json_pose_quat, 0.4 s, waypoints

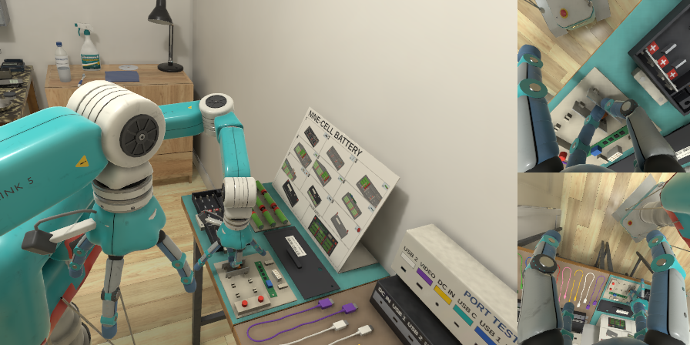R 345 -238 329, 0 0 -100, 0 100 0, 126, tips 0 -73 123, 72 0 123, 0 72 123, -72 0 123. L 450 101 25, 0 0 -100, -45 89 0, 0, tips 0 4 123, 90 0 114, 0 -6 123, -85 0 117. Base. Camera 484 -544 699, 1 85 -53, 99 6 11
{"right": {"position": [0.345, -0.238, 0.329], "rotation": [0.001, 0.000, -1.000, 0.000], "gripper": 0.126, "thumb": [0.000, -0.073, 0.123], "index": [0.072, 0.000, 0.123], "middle": [0.000, 0.072, 0.123], "ring": [-0.072, 0.000, 0.123]}, "left": {"position": [0.450, 0.101, 0.025], "rotation": [0.001, 0.233, -0.973, 0.000], "gripper": 0.000, "thumb": [0.000, 0.004, 0.123], "index": [0.090, 0.000, 0.114], "middle": [0.000, -0.006, 0.123], "ring": [-0.085, 0.000, 0.117]}, "base": [0.000, 0.000, 0.000]}

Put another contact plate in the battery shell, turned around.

{"left": {"position": [0.448, 0.110, 0.047], "rotation": [0.001, 0.254, -0.967, 0.000], "thumb": [0.000, -0.004, 0.118], "index": [0.081, 0.000, 0.120], "middle": [0.000, 0.006, 0.115], "ring": [-0.084, 0.000, 0.117]}}
